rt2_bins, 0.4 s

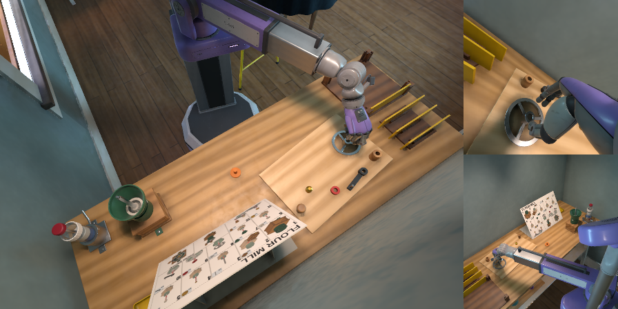R 671 416 77, 0 0 -100, 98 18 0, 40, tips 15 20 122, 23 75 123, 6 75 122, -9 31 79, -19 32 71. Base. Camera 980 -52 843, -42 4 -91, 25 97 -8

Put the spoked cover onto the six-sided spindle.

0 129 127 123 128 128 128 146 128 128 128 128 128 128 128 128 128 128 128 128 128 128 128 128 128 128
